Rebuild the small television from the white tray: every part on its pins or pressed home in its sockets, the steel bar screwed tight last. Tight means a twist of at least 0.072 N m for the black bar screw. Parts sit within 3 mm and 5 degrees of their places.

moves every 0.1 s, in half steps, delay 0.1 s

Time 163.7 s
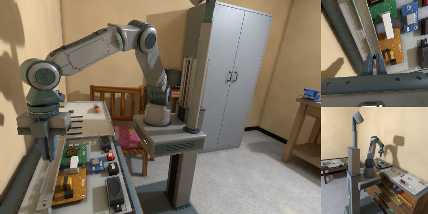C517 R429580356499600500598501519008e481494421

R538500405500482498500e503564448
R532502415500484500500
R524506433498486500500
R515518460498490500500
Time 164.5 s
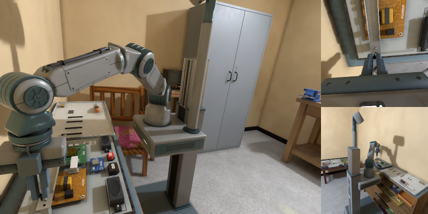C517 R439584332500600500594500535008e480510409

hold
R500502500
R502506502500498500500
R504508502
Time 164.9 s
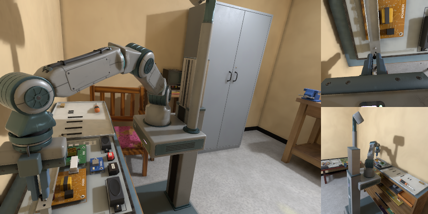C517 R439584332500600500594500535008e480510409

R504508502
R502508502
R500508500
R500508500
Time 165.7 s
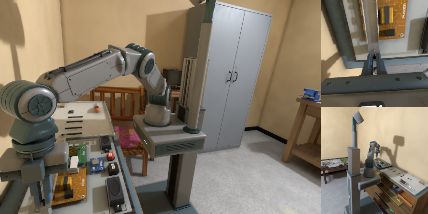C517 R439588332500600500593500536008e481511408

R500510500
R500508502
hold
hold
R500500500
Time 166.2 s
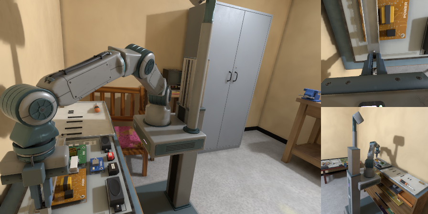C517 R440589332500600500593501536008e481511408

hold
hold
hold
R500500500500500500510
R500500500500500500507
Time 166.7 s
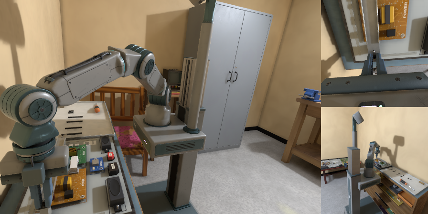C517 R440589332500600500593500536008e481511408

hold
hold
R500496502
R498480502
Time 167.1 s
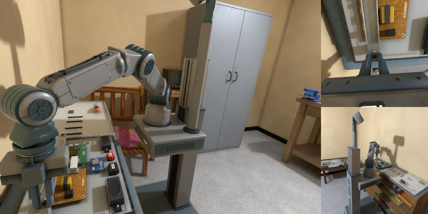C517 R440589332500600500593500536015e481511408

R498464508
R495466524502500500503
R493478546506500502505
R488490568508500504500
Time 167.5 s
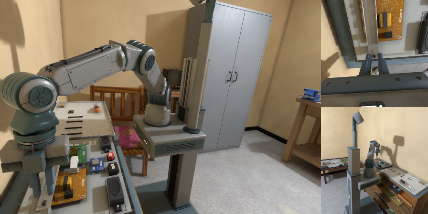C517 R439584336500600501593500536020e481508410

R486496588510500504504
R483500610512500504500
R479502623514500504504e519440548
R477502631516500506500
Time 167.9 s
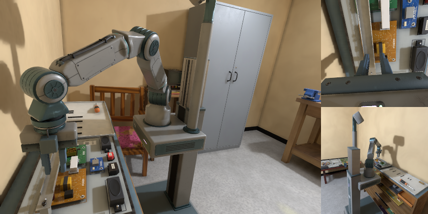C517 R435583356497600509593500536028e483496418

R477500633516500506504
R478500635516500506500
R478500635516500506504
R477502633516502506500e511466542
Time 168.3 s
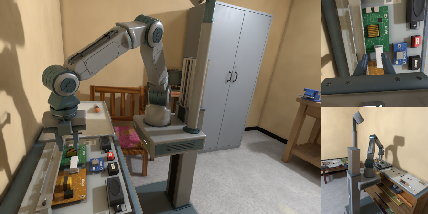C517 R430583388492598521593500536036e487482432

R477502633516502506504e511470540
R477500633516500506500e507472540
R477500633516500506504e503474540
R477500633516500506500e501478538
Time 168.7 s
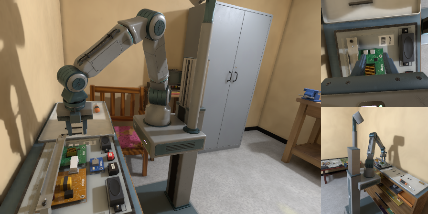C517 R425584416488594531594500535044e488476441

R477500633516500506504e501480536
R477500633516500506500e499484532
R477500633516502506504e497486528
R477500633516502506500e493488526
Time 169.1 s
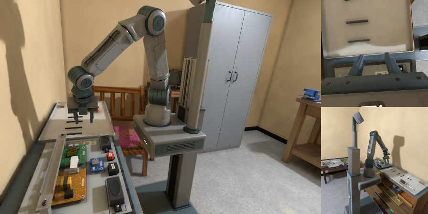C517 R420584441485590540594500535052e488473447

R477500633516500506504e491492522
R477500631516500506500e490496518
R477500631516500506505e486498512
R477500633516500506500e482502506
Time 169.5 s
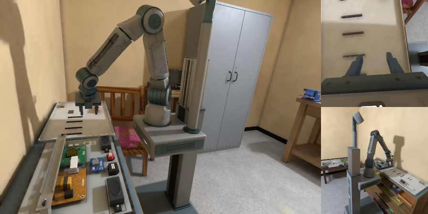C517 R415584472482584551594500534061e485470453

R477500633516500506504e476506499
R477500631516500506500e470510491
R477498629514500506503e464516485
R477498621514500506500e459522481
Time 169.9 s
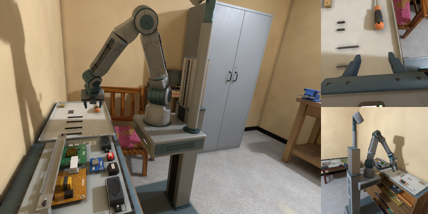C517 R410584500479577560594499534068e479472452

R481500607514500506500e455528475
R482508586512500506500e451534471
R486516566508500504500e449538465
R491526540e453542463
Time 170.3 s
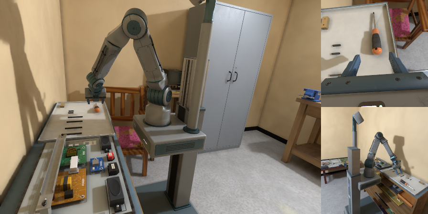C517 R407586519477572566594499534068e469478447

R496530518502500502503e461540465
R498522506e477526479
hold
hold
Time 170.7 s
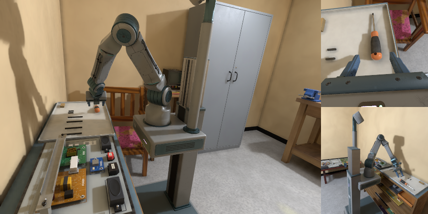C517 R406590522476571567594500534071e464484442

hold
hold
hold
R496512518500500500486
R491526536500498500475
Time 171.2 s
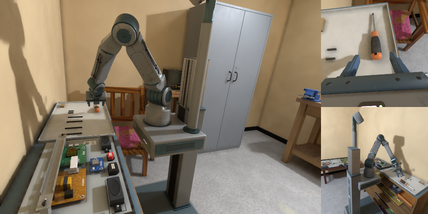C517 R406590522476571566594500534071e464484442

R489540542
R491546536500498500500
R495544522
R498536508
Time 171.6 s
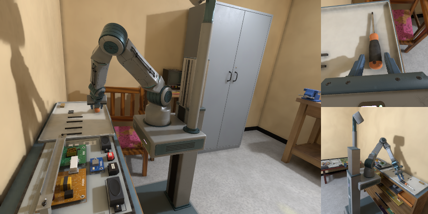C517 R404600530475571566594499535046e451497437

R500520502
hold
hold
hold
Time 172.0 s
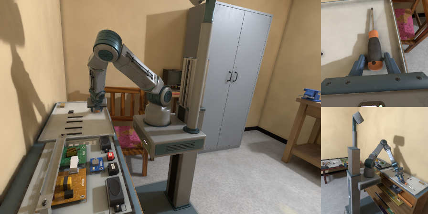C517 R404602531475571566594500535046e449501435

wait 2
R500500500500500500460
R500500500500500500460
R500500500500500500463
hold
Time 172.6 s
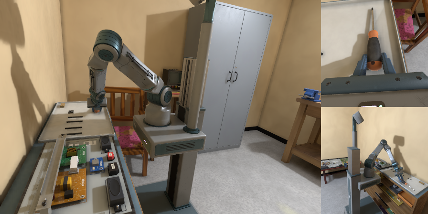C517 R404602531475571566594500535032e449501435

R500496500500500502500
R500488500500504504500
R500484500498508508500
R500484502496512512500
